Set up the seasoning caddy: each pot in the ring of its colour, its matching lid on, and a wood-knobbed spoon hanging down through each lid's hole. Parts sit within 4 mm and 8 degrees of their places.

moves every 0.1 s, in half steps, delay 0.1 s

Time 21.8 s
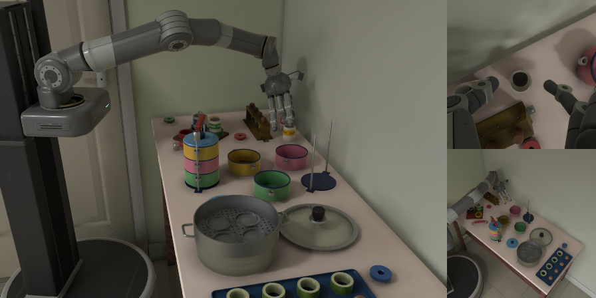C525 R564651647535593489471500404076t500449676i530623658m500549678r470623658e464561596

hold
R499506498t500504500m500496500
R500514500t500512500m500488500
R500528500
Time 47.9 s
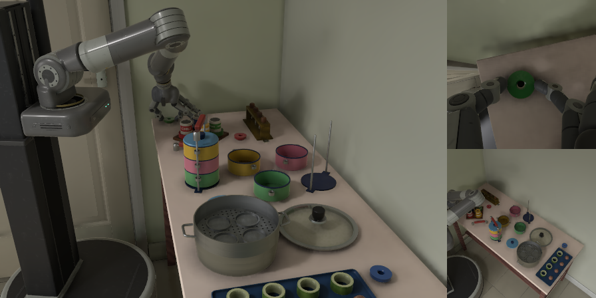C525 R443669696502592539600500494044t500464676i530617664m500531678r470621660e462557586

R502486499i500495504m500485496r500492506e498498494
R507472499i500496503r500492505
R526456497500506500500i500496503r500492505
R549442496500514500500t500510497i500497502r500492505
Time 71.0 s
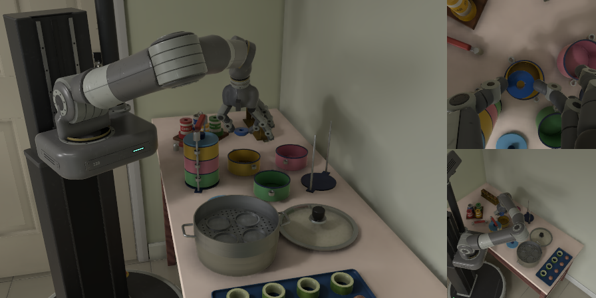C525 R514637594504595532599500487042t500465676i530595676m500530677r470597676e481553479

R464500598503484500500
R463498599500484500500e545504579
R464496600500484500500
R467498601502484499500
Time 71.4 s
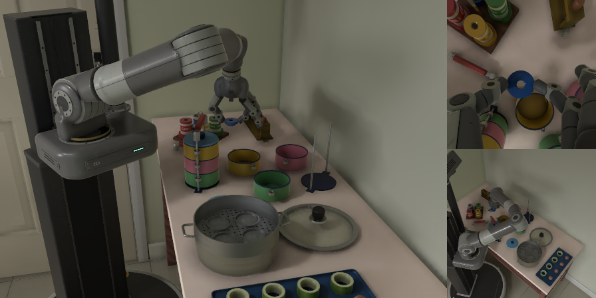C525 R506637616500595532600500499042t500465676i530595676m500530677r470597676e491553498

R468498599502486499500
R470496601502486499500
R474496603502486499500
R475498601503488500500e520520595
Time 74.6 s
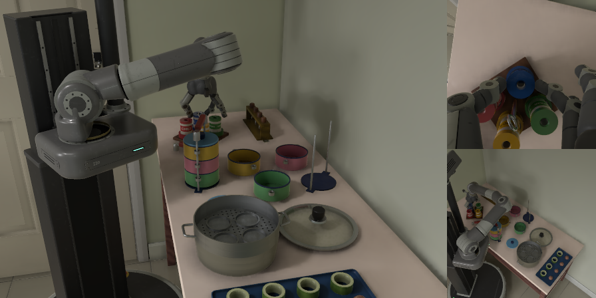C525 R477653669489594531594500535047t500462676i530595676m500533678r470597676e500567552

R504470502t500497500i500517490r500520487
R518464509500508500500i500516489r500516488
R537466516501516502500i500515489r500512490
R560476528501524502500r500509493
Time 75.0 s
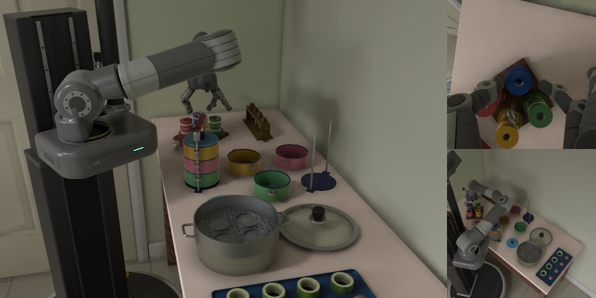C525 R480647670490594531595500531058t500458676i530614665m500540678r470617663e499564552

R578486537503532500500i500507494r500506495
R583492540506536501500i500502498
R586492540506536501500i500501499
R586492540504536499500i500505496e493508532
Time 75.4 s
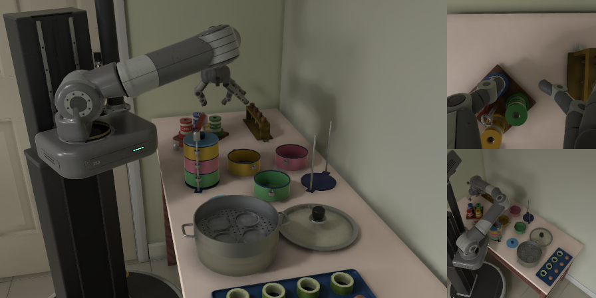C525 R497643678497594535600501508058t500458676i530621660m500540678r470624657e497563557

R586494543506538498500
R586498543506538498500i500503497
R584496542505536496500
R582500541505534496500
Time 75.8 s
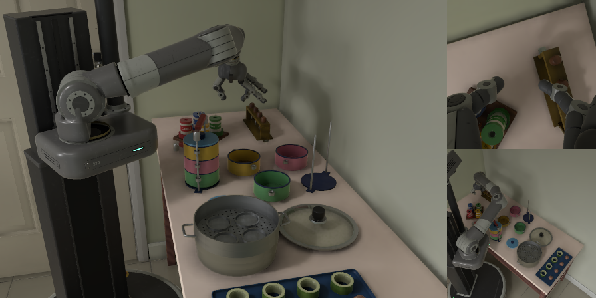C525 R516642687507592537598501480058t500458676i530625657m500540678r470624657e495566566

R575504539505530496500
R554510528503520497500
R531514516503512497500
R512512505
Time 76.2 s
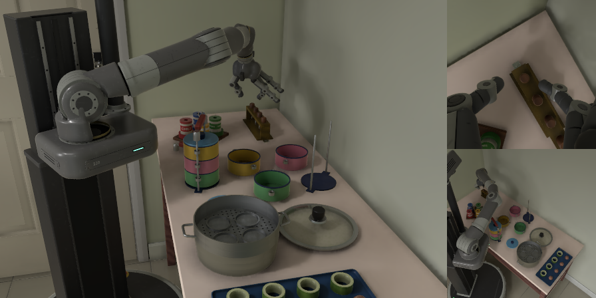C525 R531644694515592537592501462058t500458676i530625657m500540678r470624657e492570575

hold
R500500500
hold
Rt500504500m500496500
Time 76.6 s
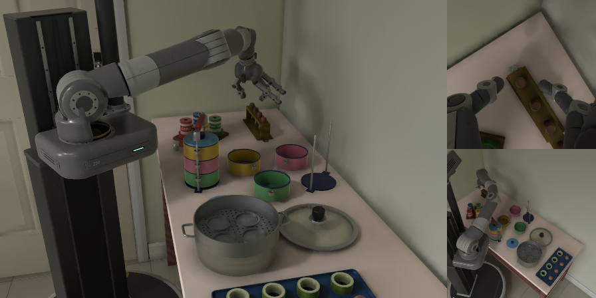C525 R532645695516591538592500461058t500458676i530625657m500540678r470624657e492570575

R499508498t500512500m500489500
R500518500m500489500
R500528500t500512500m500489500
R500532500t500512500m500489500
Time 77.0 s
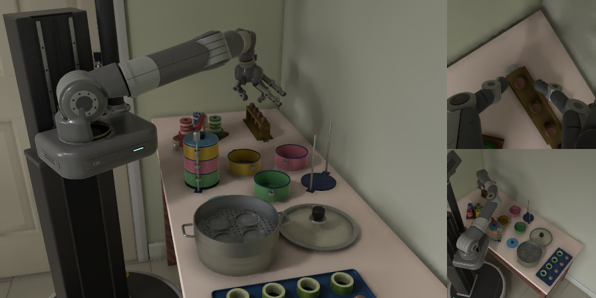C525 R532648695516591538592500461040t500467676i530625657m500530678r470624657e492571575

R499526498t500512500m500489500
R500514500t500504500m500497500
Rt500503499i500498502m500495499r500498501
Rt500506498i500493506m500490497r500493506
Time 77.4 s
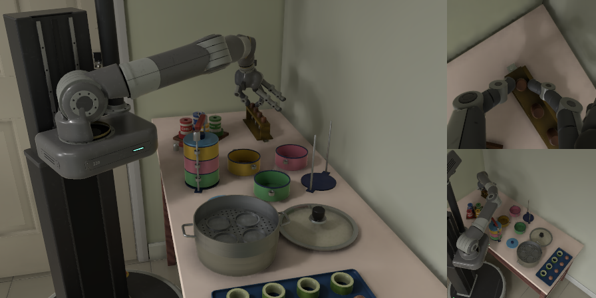C525 R532652695516591538592500461021t500477676i530625657m500521678r470624657e492574576

Rt500510497i500493506m500485495r500493506
R499500498i500492506r500492506
Ri500492506r500492506
Ri500492506r500492506
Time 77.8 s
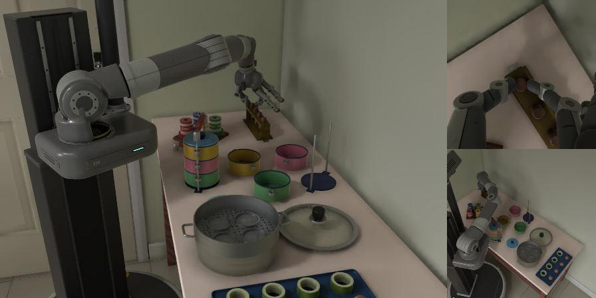C525 R532652695516591538592500461016t500479675i530616664m500518677r470615665e492574575

Ri500492505r500492505
Ri500492505r500492505
Ri500492505r500492505
Ri500492505r500492505
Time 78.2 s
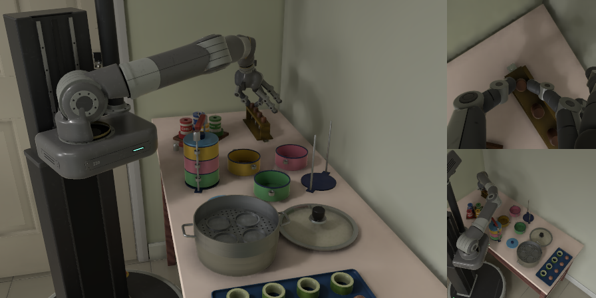C525 R532652695516591538592500461016t500479675i530606670m500518677r470605671e492574575

R500496500i500492505r500492504
R500486500
R500472500i500496502r500495502
R499458498
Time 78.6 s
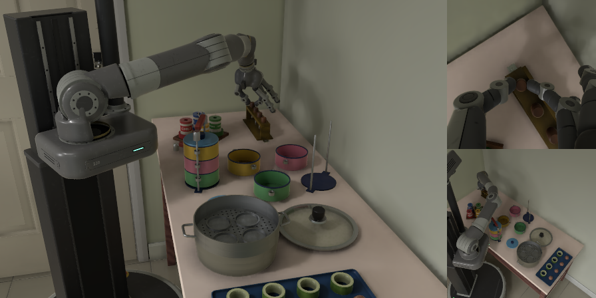C525 R532650695516591538592500461016t500479675i530599675m500518677r470597675e492572575

R499450498
R500448500i500499500r500498501
R499448498
R486454493498496501500i500498501
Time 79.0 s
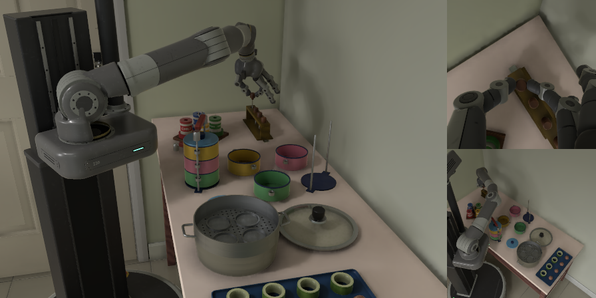C525 R531638695516591538592500461016t500479675i530597676m500518677r470595676e491567574

R472462485498490501500
R447474474500480500500
R424486462500474500500
R412488457500470500500
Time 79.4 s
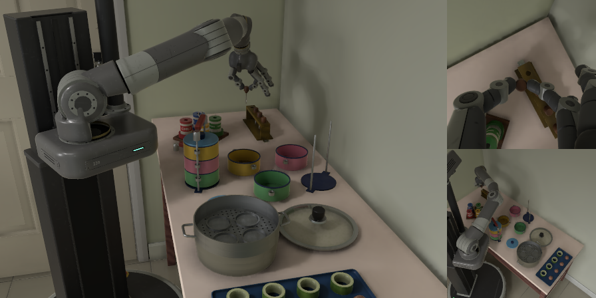C525 R523633691512591539596500471016t500479675i530595676m500518677r470595676e492562569

R409488456498468501500e515486440
R407492455498468501500e513490444
R409494454500468503500
R407492455500468503500
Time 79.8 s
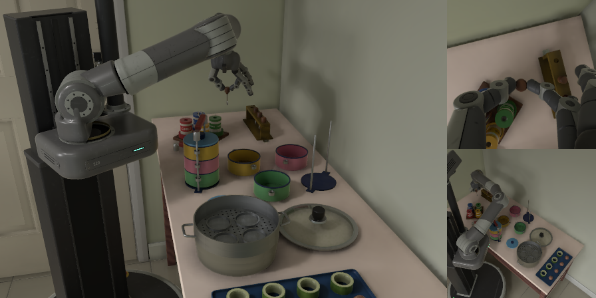C525 R502631681504591541600499494016t500479675i530595676m500518677r470595676e495557556

R409492456498468501500
R414496460498470501500
R422500463500474503500
R444508474500482503500
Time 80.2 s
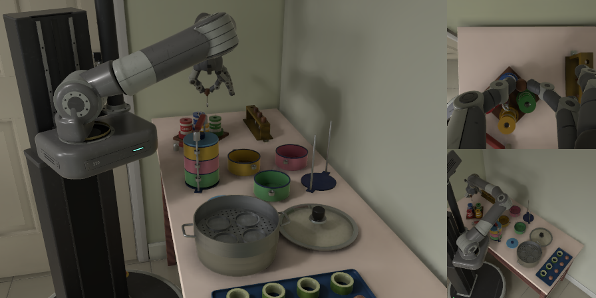C525 R483629671494591541599499516016t500479675i530595676m500518677r470595676e497554546

R467516486
R486512496498496501500
R496504498498498501500
hold
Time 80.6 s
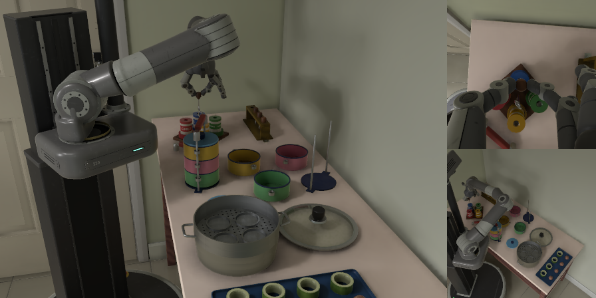C525 R477632668491591540597500522016t500479675i530595677m500518677r470595676e497555544

hold
R500510500
R498522501e505516503
R498534501e508524504
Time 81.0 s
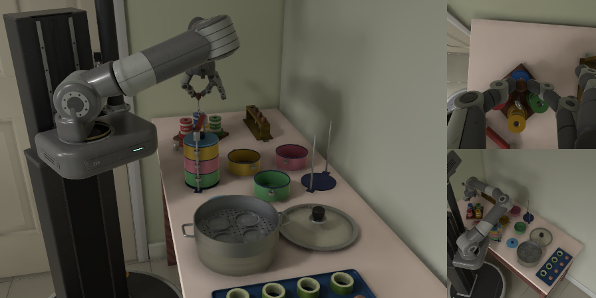C525 R477633668491591540597500522016t500479675i530595677m500518677r470595676e497556544

R500542500
R499546498
R499544498
R500540500
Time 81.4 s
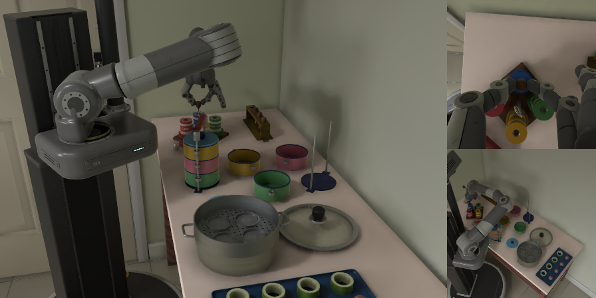C525 R477644668491591539597500522016t500479675i530595677m500518677r470595676e499562545

R500534500
R500522500
R499512498
hold
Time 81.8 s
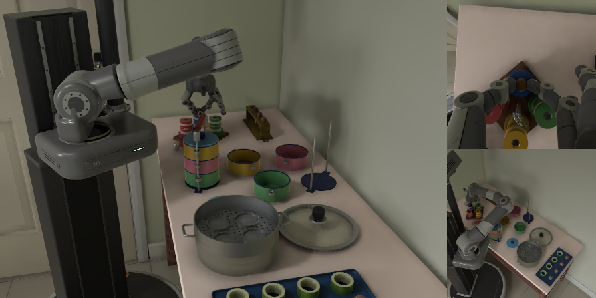C525 R477649668491591540597500522016t500479675i530595677m500518677r470595676e500564546

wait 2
Rt500507498m500491497
R500500500t500502499m500497499
Rt500499500m500501500
R500498500t500498500m500502500
Rt500497500m500503500
R500494500t500496500m500504500
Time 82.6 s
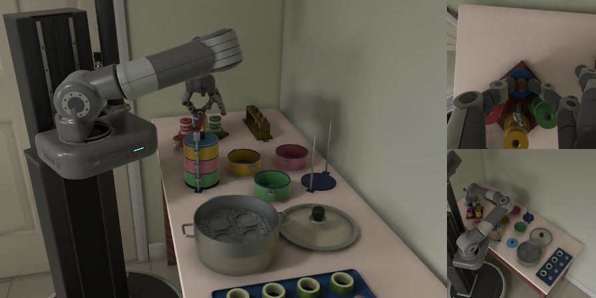C525 R477649668491591540597500522020t500477675i530595677m500521677r470595676e500564546

R500482500t500487500i500514492m500512500r500514492
R503470500500502500500t500487500i500517491m500513500r500517491
R515462503500506500500t500489500i500517490r500517490
R533462509500514500500i500515489r500515490
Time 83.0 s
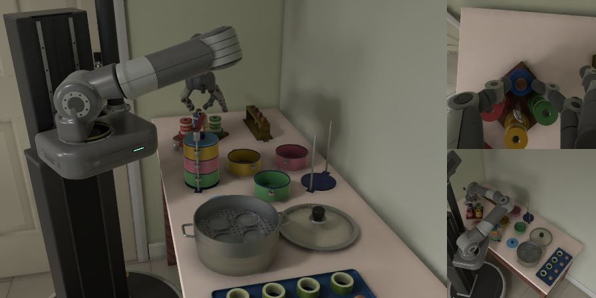C525 R477644668491591540598500521042t500467676i530609669m500532677r470608669e499561545

R558476514497524500500i500508494r500514490e494484508
R579490517497532500500i500508494
R590498521497536500500m500501500r500506495
R592500520497536500500i500505496
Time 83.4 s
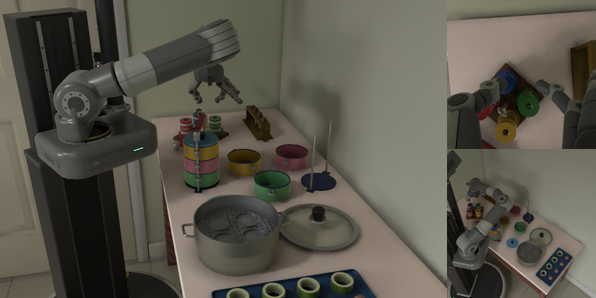C525 R492640672499592539600500501049t500463676i530618663m500535677r470623659e497558549

R590504521499536498500i500506495
R592506522499536498500r500501499
R593504521499536498500
R592504520497536500500
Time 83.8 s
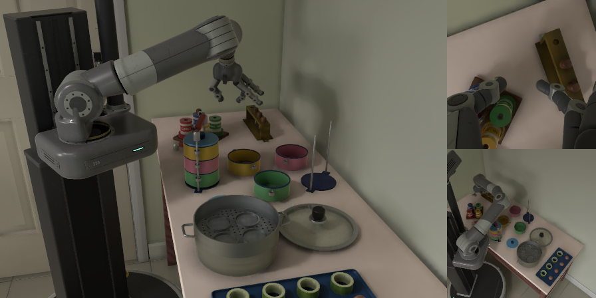C525 R510641676508593537597501477049t500463676i530623659m500535677r470624657e496558554

R588506521497536500500
R579510520499532498500
R558516514500522497500
R534518506500510497500
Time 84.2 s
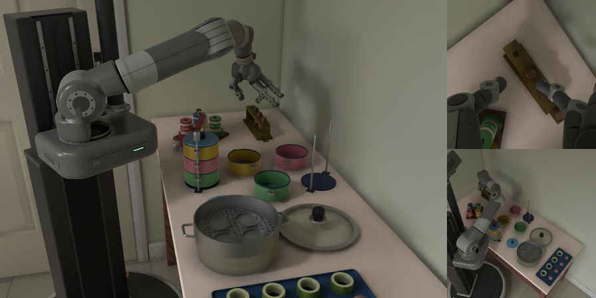C525 R530642680516594531588501453049t500463676i530623659m500535677r470624657e494561564

R513510503
R503504500
hold
R500500500500502500500
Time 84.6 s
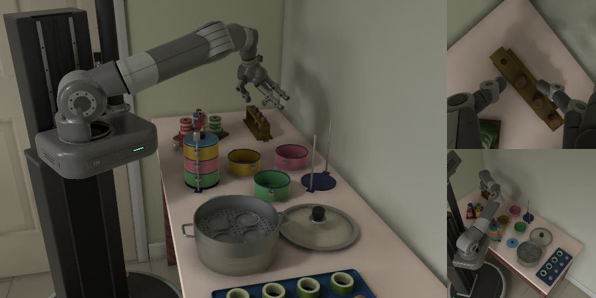C525 R534645681518593531586500449049t500463676i530623658m500535677r470624657e494563567

hold
hold
R499508498t500504500m500497500
R499518498t500511500m500489500e506516498
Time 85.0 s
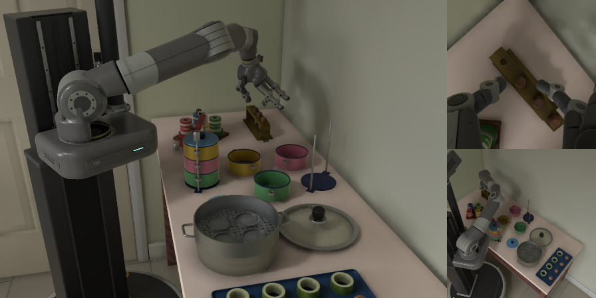C525 R534645681519593531585500448049t500463676i530623658m500535677r470624657e494563567

R500528500t500511500
R500532500t500511500m500489500
R498526501t500511500m500489500
R497514500t500501500m500499500
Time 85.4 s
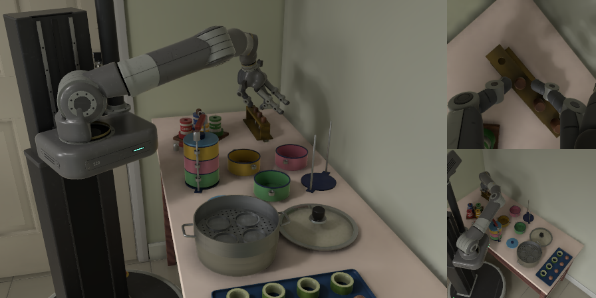C525 R535650681518593530585500448029t500473676i530623658m500525677r470624657e495567567

R500504500t500504499i500499500m500494499r500497503
Rt500501500i500502498m500499500r500501500
Rt500505499i500500499m500493499r500498502
Rt500508498i500499501m500489497r500495504
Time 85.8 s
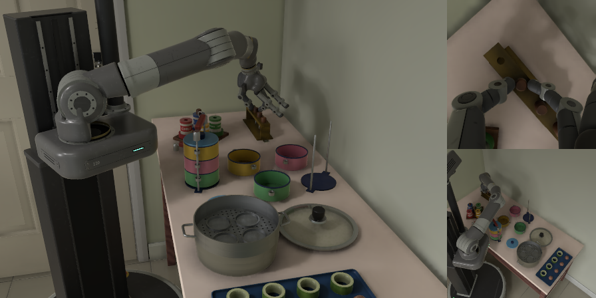C525 R534652681519593530585500448019t500477675i530621661m500520677r470624658e495568567

Rt500509497i500494505m500486495r500491508
Ri500493505r500491507
Rt500509497i500492506m500487495r500492506
Ri500494504r500492506
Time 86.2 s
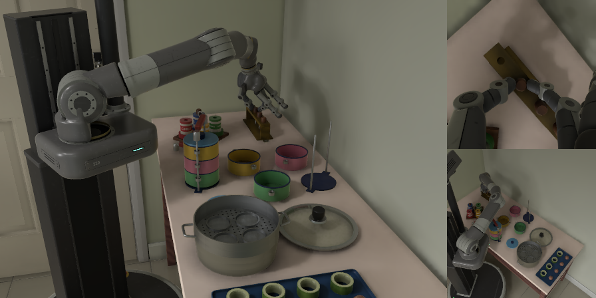C525 R534652681519593530585500448016t500479675i530614666m500518677r470615665e495568567

R499496498i500493505r500492505
R499486498i500495503r500493505
R500472500
R500458500i500499500r500496502
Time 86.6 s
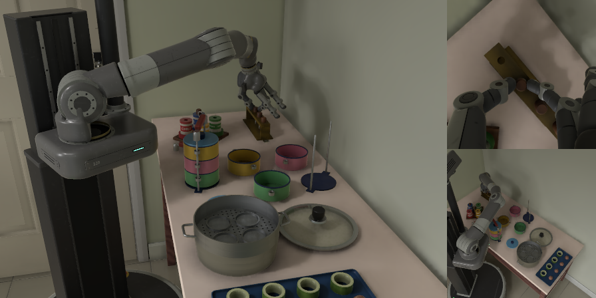C525 R534650681519593531585500448016t500479675i530607671m500518677r470607671e495566567

R499448498i500497501r500501499
R500444497i500495502
R497444500i500494503r500498501
R479452494i500493503
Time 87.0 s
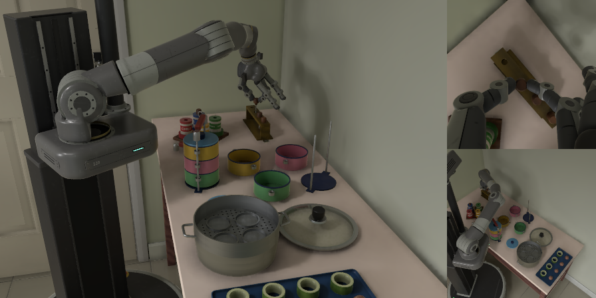C525 R534639681519593531585500448016t500479675i530602673m500518677r470606671e493561566

R457460489500502500500i500493503
R428470479500506500500
R407480473500508500500r500498501
R399484470498508501500
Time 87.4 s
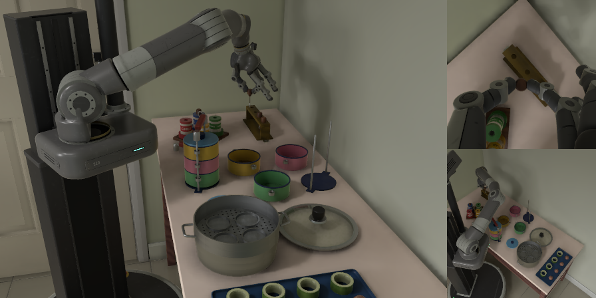C525 R522631678520593531584500445016t500479675i530595676m500518677r470602673e490548560

R396484469498508501500
R396486469498508501500r500498501
R395486468498508501500e467444486
R396486469498508501500
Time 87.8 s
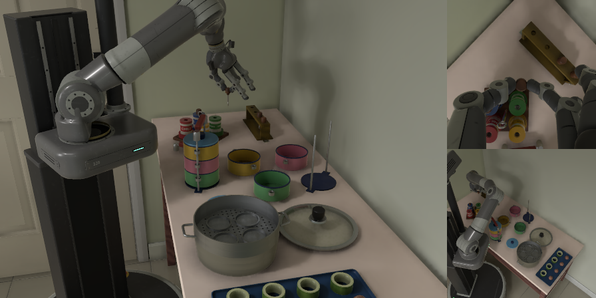C525 R503628672522593529580500441016t500479675i530595676m500518677r470601674e485537557

R396488469498508501500
R396492467498508501500
R401498460498508501500
R420510445498506501500
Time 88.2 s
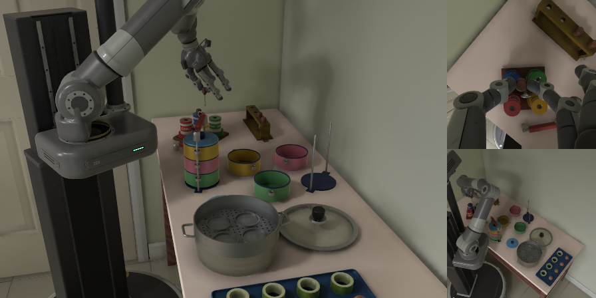C525 R477626664524593527576500435016t500479675i530595676m500518677r470600675e472522554

R439522436500506503500
R462526451e485484482
R478524474498502501500e497498497
R491514492
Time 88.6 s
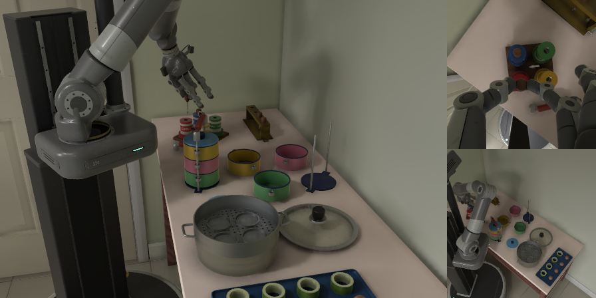C525 R465630652525593527573500432016t500479675i530595676m500518677r470600675e467517551

hold
hold
R500500500
R500502500
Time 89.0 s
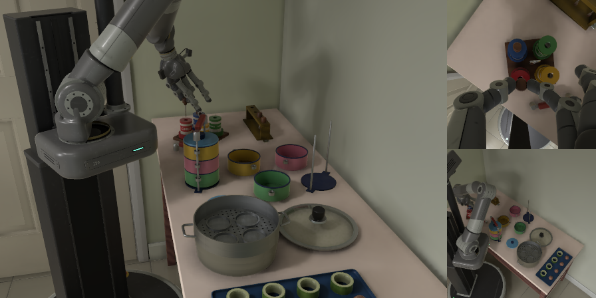C525 R465631652525593526573500432016t500479675i530595676m500518677r470600675e468517551

R500510500
R498522501
R498534501
R500542500
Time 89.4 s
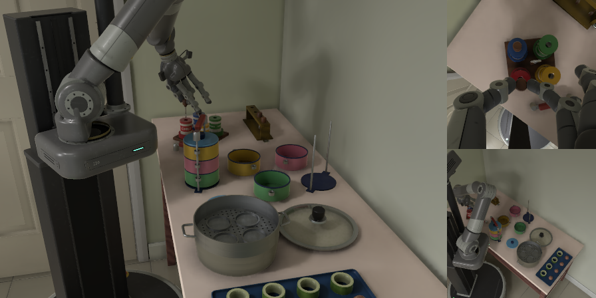C525 R464635652524593526573500432016t500479675i530595676m500518677r470600675e469519553

R502544499
R499544498
R499540498
R500534500
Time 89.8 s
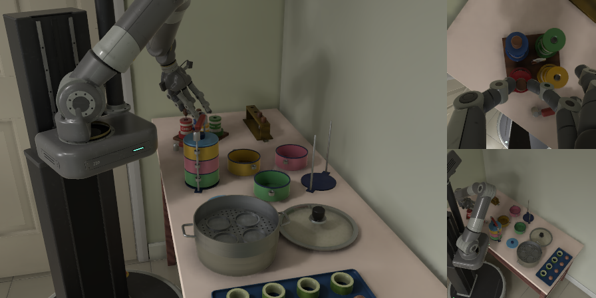C525 R465644652524593526573500432016t500479675i530595676m500518677r470600675e471522557

R500522500
R500510500
R499504498
hold
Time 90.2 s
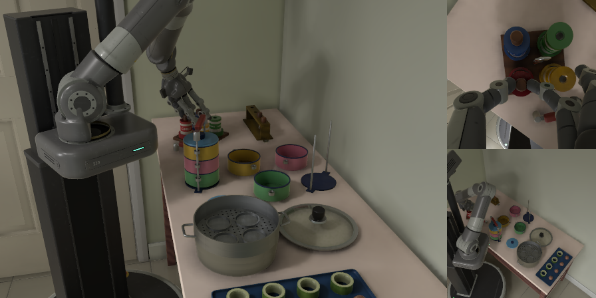C525 R465649652524593526573500432016t500479675i530595676m500518677r470600675e472524560

hold
Rt500507498m500490497r500499500
R500500500t500502499m500496499
Rt500499500m500501500r500501500
Rt500498500m500502500r500501500
R500498500t500497500m500503500
R502494499t500496500m500504500
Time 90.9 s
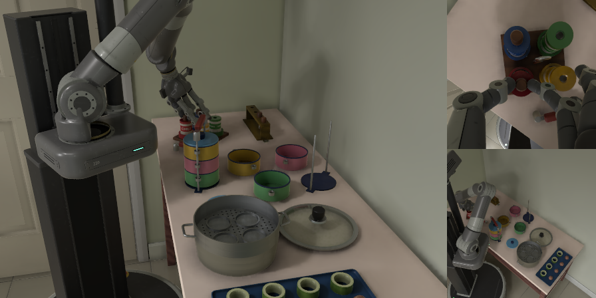C525 R464649652524593526573500432020t500477675i530595676m500520678r470600675e472524560

R502482499t500487500i500514493m500512500r500512493e501496489
R503470500t500487500i500517491m500513500r500514491
R515460503i500521488m500511500r500513492
R534454503i500516489r500513489
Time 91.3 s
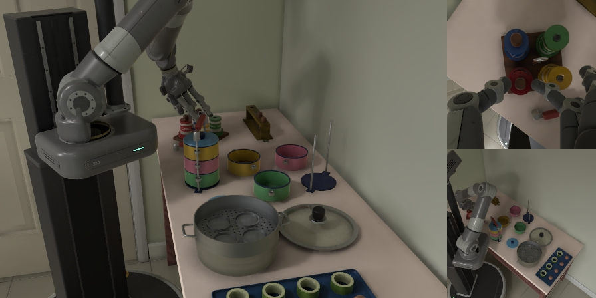C525 R465644652524593526573500432042t500466676i530608670m500532678r470611668e472522556

R565460506i500513490r500514489
R590474508
R603488508502500499500r500507494
R606494505i500504496r500505496e539536472
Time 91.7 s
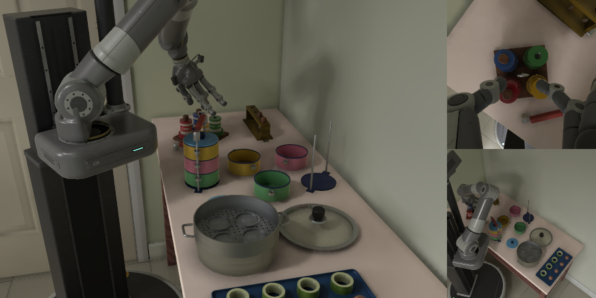C525 R481637653524593526573500432049t500463676i530622660m500535678r470621660e476524549

R605500501r500504496
R607506500i500503497r500503497
R607510500i500504496
R604512499i500503497
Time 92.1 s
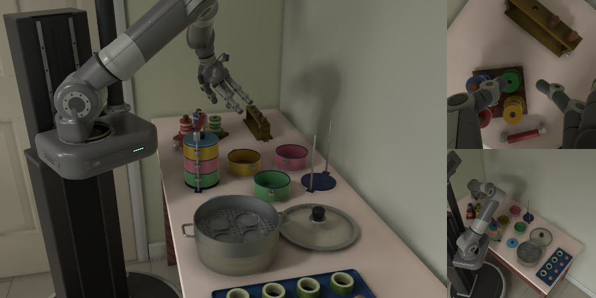C525 R502637654525593526573500432049t500463676i530621660m500535678r470624657e483531546

R604512499i500503497
R602512501
R599516500503500497500i500503497
R588518499
